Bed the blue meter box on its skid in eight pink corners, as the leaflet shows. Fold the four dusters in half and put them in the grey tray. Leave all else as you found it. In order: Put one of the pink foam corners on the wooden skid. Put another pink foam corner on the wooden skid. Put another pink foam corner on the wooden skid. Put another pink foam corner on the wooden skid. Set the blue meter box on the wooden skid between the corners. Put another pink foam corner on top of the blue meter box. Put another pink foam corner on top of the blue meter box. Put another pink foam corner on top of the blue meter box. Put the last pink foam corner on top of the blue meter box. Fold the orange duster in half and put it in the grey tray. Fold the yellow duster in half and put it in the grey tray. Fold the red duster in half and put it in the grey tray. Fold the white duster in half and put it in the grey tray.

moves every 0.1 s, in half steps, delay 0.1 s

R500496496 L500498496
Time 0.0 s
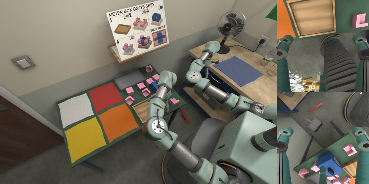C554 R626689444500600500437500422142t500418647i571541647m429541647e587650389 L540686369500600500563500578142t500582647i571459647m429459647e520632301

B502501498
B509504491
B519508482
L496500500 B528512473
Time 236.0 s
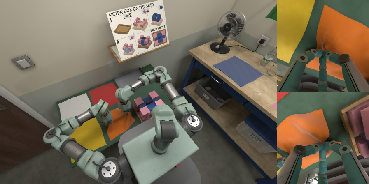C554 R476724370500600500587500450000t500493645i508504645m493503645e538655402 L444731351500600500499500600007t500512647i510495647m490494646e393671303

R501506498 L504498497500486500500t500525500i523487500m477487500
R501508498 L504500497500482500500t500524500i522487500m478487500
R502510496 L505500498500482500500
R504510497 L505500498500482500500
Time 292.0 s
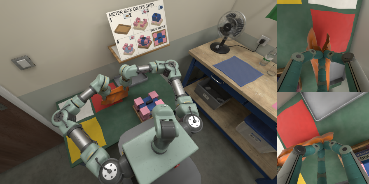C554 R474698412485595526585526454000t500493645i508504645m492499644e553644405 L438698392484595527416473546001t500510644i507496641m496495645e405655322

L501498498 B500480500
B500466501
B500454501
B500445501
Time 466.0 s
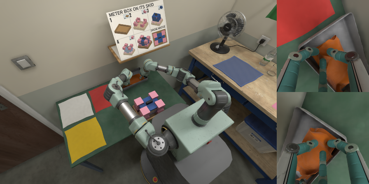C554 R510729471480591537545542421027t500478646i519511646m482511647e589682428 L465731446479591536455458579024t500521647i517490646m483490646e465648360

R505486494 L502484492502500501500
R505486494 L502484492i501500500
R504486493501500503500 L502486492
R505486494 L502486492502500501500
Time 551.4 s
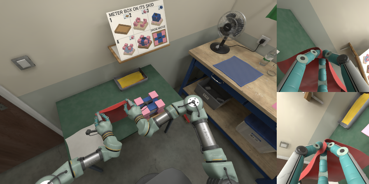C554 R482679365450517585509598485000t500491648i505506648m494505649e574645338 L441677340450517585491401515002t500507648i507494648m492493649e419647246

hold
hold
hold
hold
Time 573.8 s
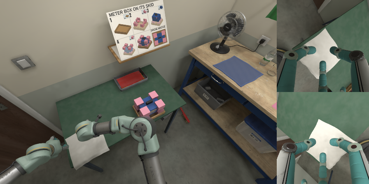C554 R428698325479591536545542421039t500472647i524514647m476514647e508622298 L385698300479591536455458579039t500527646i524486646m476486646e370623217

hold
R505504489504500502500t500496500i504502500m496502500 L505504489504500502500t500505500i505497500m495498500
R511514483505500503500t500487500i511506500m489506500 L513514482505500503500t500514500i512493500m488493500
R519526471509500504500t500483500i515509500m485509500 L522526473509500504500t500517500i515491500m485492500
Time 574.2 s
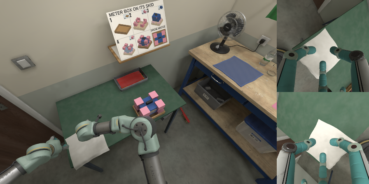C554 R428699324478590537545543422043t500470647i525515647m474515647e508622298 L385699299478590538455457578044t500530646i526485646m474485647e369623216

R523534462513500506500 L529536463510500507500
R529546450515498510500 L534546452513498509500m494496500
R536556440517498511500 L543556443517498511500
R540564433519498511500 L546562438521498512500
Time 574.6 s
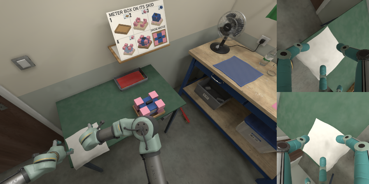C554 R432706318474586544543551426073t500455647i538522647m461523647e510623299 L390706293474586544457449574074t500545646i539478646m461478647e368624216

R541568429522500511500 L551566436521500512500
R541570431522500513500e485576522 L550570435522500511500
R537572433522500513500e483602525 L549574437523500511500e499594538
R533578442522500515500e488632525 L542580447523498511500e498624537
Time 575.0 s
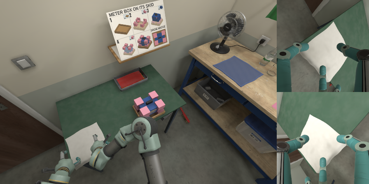C554 R440718306468577555540564434074t500455647i539523647m461523647e508635302 L399718282468577554461437567074t500545646i539477646m461477647e369634221

R524584451522498513500e489654519 L536584458524498514500e497654530
R518588464522500513500 L527586468522498513500
R510586474522500513500e504662500 L520586477522500513500e502662501
R508578479521500512500e513650491 L515578483521500512500e501652485
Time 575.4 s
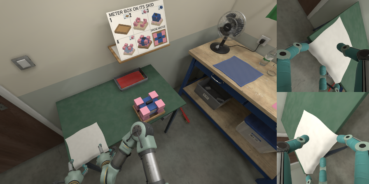C554 R444733298462566565534575443074t500455647i539523647m461523647e506661304 L405733275461566564466425557074t500545646i539477646m461477647e370660226

R508570484519500511500e519630485 L510572485519500511500e500642473
R506554487515500510500e515600483 L508556488515500510500e507602477
R505546489512500508500e518582482 L507546490513500506500e506578478
R504532491509500504500e514558485 L506532492509500504500e505558480
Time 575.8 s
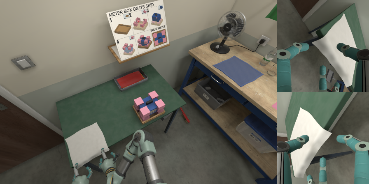C554 R444746296458556571529583452074t500455647i539523647m461523647e510683301 L406746273458556571471417548074t500545646i539477646m461477647e370682222

R503520495 L503520495e503542481
R500508496504500502500 L502508496504500502500
hold
hold
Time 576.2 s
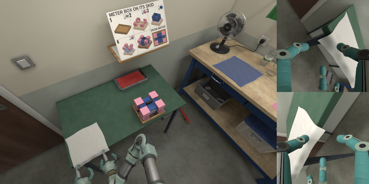C554 R445750295457553573527585455074t500455647i539523647m461523647e510688300 L407750272457553573473415545074t500545646i539477646m461477647e370688219

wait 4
R500498500
hold
hold
hold
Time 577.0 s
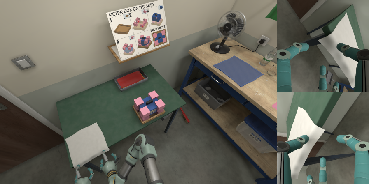C554 R445750295457553573527585455074t500455647i539523647m461523647e510687300 L407750273457553573473415545074t500545646i539477646m461477647e370688219

hold
R498498499502500501500 L501500503504500502500
R497500501505500503500 L499502506505500504500
R496502505507500504500 L499504511506500505500
R496504505508500506500 L499502511506500505500
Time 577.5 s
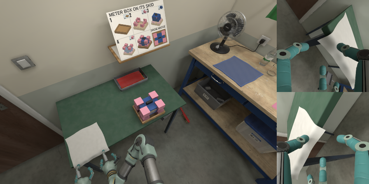C554 R444750296456551574526586457074t500455647i539523647m461523647e510689299 L406750274456550574474414543074t500545646i539477646m461477647e371689219

R496502505508500506500 L499502511509500504500
R496502505508500506500 L499502511509500504500
R496502505507500504500 L497502510507500504500
R495502506507500504500 L497500510506500505500
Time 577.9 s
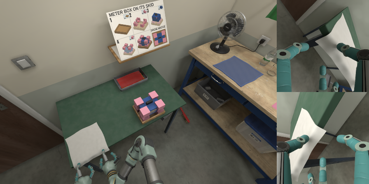C554 R443751297454545577523589461074t500455647i539523647m461523647e510691299 L406751276454545576477411539074t500545646i539477646m461477647e373691219

R495500506507500504500 L497500510507500504500
R494500508507500504500 L497500512507500504500
R495498506505498503500 L497500512507500504500
R494498508505498503500 L497498510
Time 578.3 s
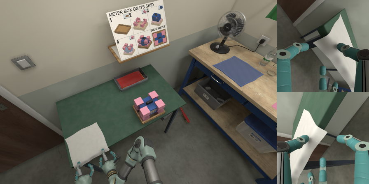C554 R442751299454541578521591465074t500455647i539523647m461523647e509692298 L405751279453541578479409535074t500545646i539477646m461477647e374692220

R492498507505500504500 L497498510505500504500
R491498509505500504500 L497498512
R492498507505500503500 L495498511505500503500
R493496510505500503500 L495498511505500503500
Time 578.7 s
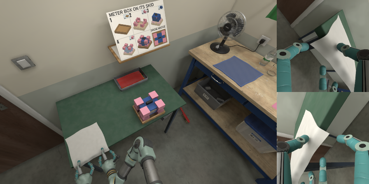C554 R440751301452538579519593467074t500455647i539523647m461523647e508692298 L404751281452538579481408533074t500545646i539477646m461477647e374692221

R494498508505500503500e502506496 L496498509505500503500e499506497
R493498510e506510496 L496498509505500503500e501508494
R494498508504500502500t500501500i499499500m501499500e508510497 L494496508t500499500i499501500m501501500e497508492
R498492504t500505499i494497499m506496499 L496492503504500502500t500496499i495503499m505503499
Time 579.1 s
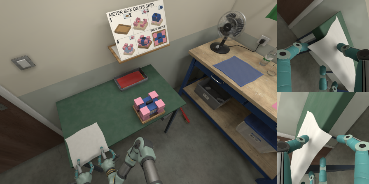C554 R439751303452535580518594470074t500455647i539523647m461523647e509694297 L403751283452535580482406530074t500545646i539477646m461477647e374694220

R503490499t500504500i496498500m504498500 L499490497t500496500i497502500m504502500
R506486496t500503499i497498499m504498499 L501488494i497502500m503502500
R507486495t500501500i499499500m501499500 L502486492
R509486495t500502500i498499500m503498500 L501486489t500499500i498501500m502501500
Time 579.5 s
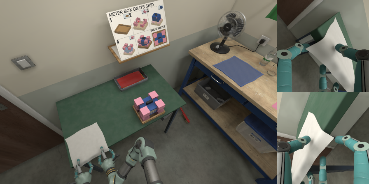C554 R439750303452535580518594470065t500459646i535520646m465520646e511694297 L403750282452534581482406529066t500541646i535480646m465480646e374694219

R509488495t500505499i494496499m507496499 L502486487t500495499i494504499m506504499
R507488495t500504500i497498500m503498500 L502488487t500495500i496502500m504502500
R508488493i497498500m503498500 L502490487
R508488493t500501501i499500501 L502488487t500498500i497502500m503502500
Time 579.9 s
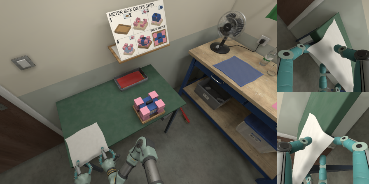C554 R440748302452535580518594470055t500463646i531518646m470517646e512693298 L403748281452534581482406529056t500537646i531482646m469482646e372694217

R509488495t500501500i499499500m502499500 L501488489t500498500i498501500m502501500
R506488496t500505499i494497499m507496499 L503488490i498501500m502502500
R507486499t500505500i496498500m502499500 L500488491t500495499i494503498m506504498
R506486501m503498501 L500488491t500496501i497502501m504502501
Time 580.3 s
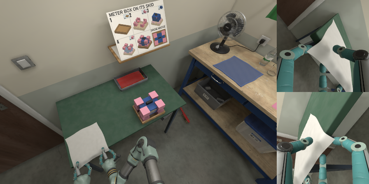C554 R442746301452535580518594470047t500467646i527516646m474515646e513693298 L403746279452534581482406529050t500534646i528484646m472484646e371694216

R506488501t500503501i498499501 L500486491i497502501
R505488498t500501500i498499500m502499500 L499486493t500497501i498501501m502501501
R505488498t500505498i493496498m507496497 L499488493t500495500i496502500m503502500
R505488498t500505500i496498500m505497500 L498488495t500496499i496502499m505503499
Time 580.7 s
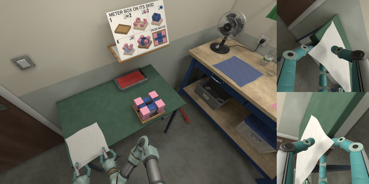C554 R443744302452535580518594470041t500470646i524514646m476514646e515692299 L403744278452534581482406529041t500529647i525486646m476486647e370694215

R504488500i497498501 L498488495t500497500i498501500m503502500
R504488500t500502501i498499501m502499501 L495486496t500498499i498501499m502501499
R504486500t500504500i497498500m502499500 L495486496t500495498i494503498m506503497
R504484502t500502499m503498499 L497486496t500496500i497502500m504502500
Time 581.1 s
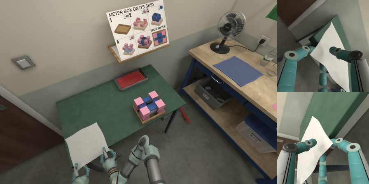C554 R443743302452535580518594470032t500475646i521512646m480511647e516691299 L402743277452534581483406529033t500525646i521488645m480488646e369693214

R504484502t500501500i499499500m501499500 L496486498i498501501m502501501
R503484504t500504500i497498500m503499500 L496486498t500498502i499501502m501501502
R503486504t500503501 L496486498t500496501i498502501
Rt500502500i499500500m501500500 Lt500499499i499501499m502501499
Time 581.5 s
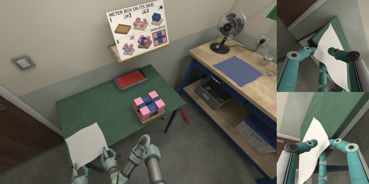C554 R444740303452535580518594470025t500479646i518510646m483510646e517690300 L401741277452534581483406529026t500521647i519489647m482490647e368692214

Rt500503499i496497498m505497498 Lt500494498i493504497m507504497
Rt500501500i499500500m500499500 Lt500499500i498501500m501500500
Rt500504499i496498499m504497499
Rt500506498i493496497m507496497
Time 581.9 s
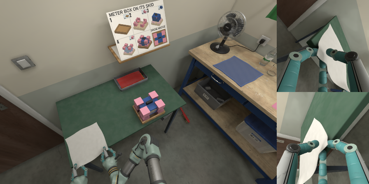C554 R444740303452535580518594470020t500481646i515509646m485508646e517689300 L401740277452534581483406529020t500518646i516491646m485491646e368692214

Rt500507497i492495496m508495496
Rt500498501i503502501m496502501
Rt500495502i506503503m493504503 Lm499500500
hold
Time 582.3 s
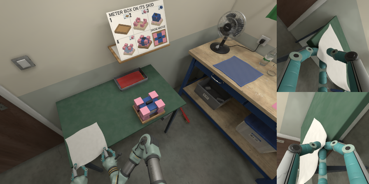C554 R444740303452535580518594470016t500483646i514508645m486508645e517689300 L401740277452534581483406529021t500519647i516491646m484490646e368692214

Rt500498501
Ri501501501
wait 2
R499496502e492490503 L500496500
R496496505t500504500i496498500m503498500e489486504 Lt500496500i497502500m503502500
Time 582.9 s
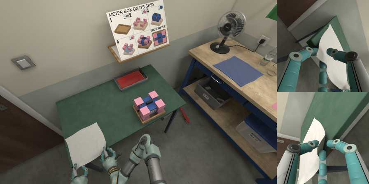C554 R444740303452535580518594470022t500481647i516510647m483509646e517689300 L401740277452534581483406529022t500519647i516491646m483490646e368692214

R495496506t500505500i495497500m504498500 Lt500495500i496502500m504502500
Rt500505500 Lt500495500i496502500m504502500
R500496500t500505500i495497500m504498500 L501498498t500495500i496502500m504503500
Rt500505500i495497500m504498500 Lt500495500i496502500m504503500
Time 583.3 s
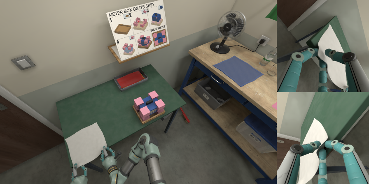C554 R443740304452535580518594470011t500487647i512507647m487507646e516688301 L401740277452534581483406529012t500513647i512493647m487493647e368691214

Rt500505500i495497500m504498500 Lt500495500i496502500m504503500
Rt500505500i495497499m504498500 Lt500495500i495503500m505502500
Rt500505500i495497499m504498500 Lt500495500i495503500m505502500
Rt500506500i494496499m504497500 Lt500494500i495503500m505503500
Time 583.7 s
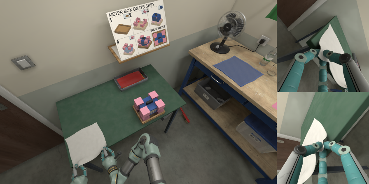C554 R443740304452535580518594470003t500491648i508506648m491506647e516688301 L401740277452534581483406529003t500508648i508495648m491494648e368691214

Rt500507499m505497500 Lt500493499i494504499m506504499
Rt500502498i497497498m506496499 Lt500497498i493505498m507505498
Rm507495499 Lt500493497i494504497m506504497
Rt500506497i495495497m505496497 Lt500489495i489507494m511507494
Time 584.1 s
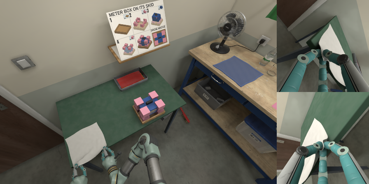C554 R443740304452535580518594470002t500491648i508505648m493504649e516688301 L401740277452534581483406529002t500509649i507496649m492495649e368691214

Rt500510496i490494495m508495495 Lt500485493i486508491m515508491
Rt500514495i486492493m511493492
Rt500514494i486491491m512492491
Ri486490491
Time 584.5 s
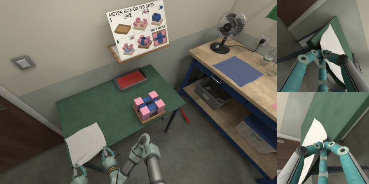C554 R443740304452535580518594470001t500493649i507506649m494506648e516688301 L401740277452534581483406529001t500507649i507495649m492494649e368691214

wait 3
R499490502 L498490504
R496480507 L496480507
R491466513502500501500 L492466516e493462514
R487456518 L488456521
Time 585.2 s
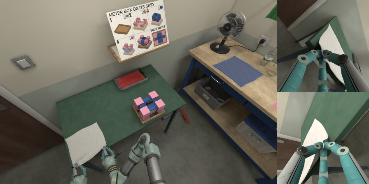C554 R443738305452535580518594470001t500493648i507506649m494506648e516685301 L401738279452534581482406529001t500507649i507495649m492494649e367689215

R482442527502500501500 L482444531
R478432536502500501500 L479434539502502501500
R474426543504502502500e492430516 L476428544
R474426545505500503500e489428513 L473428547503500504500
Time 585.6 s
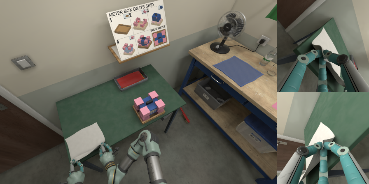C554 R439728311451533581517594471001t500493648i507506649m494506648e515676304 L397729285452534581483406529001t500507649i507495649m492494649e365678217

R471428546505500503500e490428511 L471430550505500504500
R470428548505500504500e494432508 L471432550505500503500
R472428549505500504500e496438505 L471430550505500503500
R472428549505500504500e496440503 L471430550505500503500
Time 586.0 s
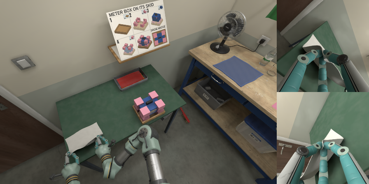C554 R434715320451530582515595474001t500493648i507506649m494506648e514664306 L392716294452531582485405527001t500507649i507495649m492494649e364666219

R473426547505500503500e496440503 L471430550505500503500
R473428547505500503500e494444499 L472432549507500504500
R475428541507500504500e496450498 L474432545507500504500
R478424536509500504500e499452497 L477426538508500506500
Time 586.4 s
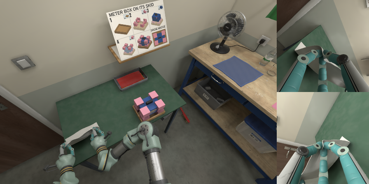C554 R428703329451526583513596477001t500493648i507506649m494506648e514653306 L386704304451527583487404523001t500507649i507495649m492494649e364656220

R483418525511500505500e499454497 L484420528510500507500e503450499
R491418513512500508500e502460496 L489420517512500508500e501454498
R498422504512500508500 L496424507513500506500
R502432496512500508500 L501432498513500506500
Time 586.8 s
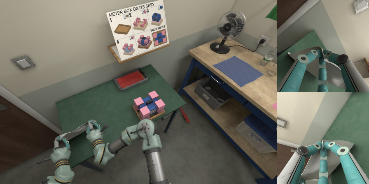C554 R425688334450519584510598484001t500493648i507506649m494506648e515645305 L383690309450519584491402517001t500507649i507495649m492494649e364647219

R503442495511500505500 L503442495511500505500
R503452495511500505500 L503452495508500506500
R503464495 L503466495506500505500
R503476495505500504500 L504476495505500503500
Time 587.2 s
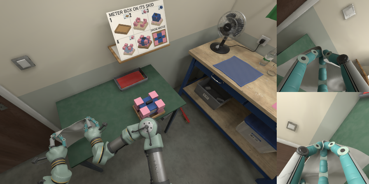C554 R426678333449512585506599490001t500493648i507506649m494506648e516643305 L383681309449513585494401511001t500507649i507495649m492494649e363644218

R502486496 L502486496
R502492496502500501500 L501492498502500501500
L501496498
hold
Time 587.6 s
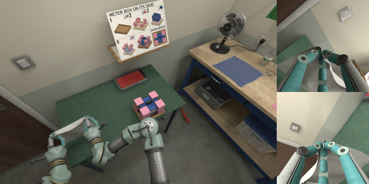C554 R426676333449510585505599491001t500493648i507506649m494506648e516642305 L383678308449511586495401509001t500507649i507495649m492494649e363644218

hold
hold
R501498498
hold
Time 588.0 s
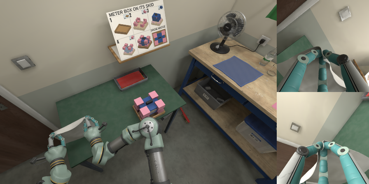C554 R426676333449510585505599491001t500493648i507506649m494506648e516642305 L383678308449511586495401509001t500507649i507495649m492494649e363644218

hold
hold
hold
hold
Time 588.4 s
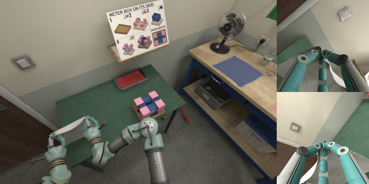C554 R426676333449510585505599491001t500493648i507506649m494506648e516642305 L384679308449511586495401509001t500507649i507495649m492494649e363644218

hold
B500499500
B502496500
B504489500
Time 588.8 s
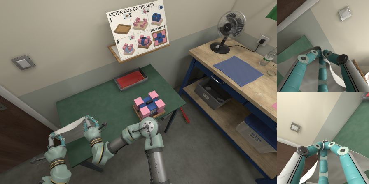C554 R426676333449510585505599491001t500493648i507506649m494506648e517642306 L384679308449511586495401509001t500507649i507495649m492494649e364644218

B507482500
B510475500
B513469500
B516463501
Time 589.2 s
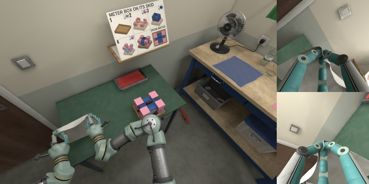C554 R431676340449510586505600492001t500493648i507506649m494506648e523642314 L389678315450511586495401509001t500507649i507495649m492494649e370644227

B518457501
B520452501
B522447501
B524442501
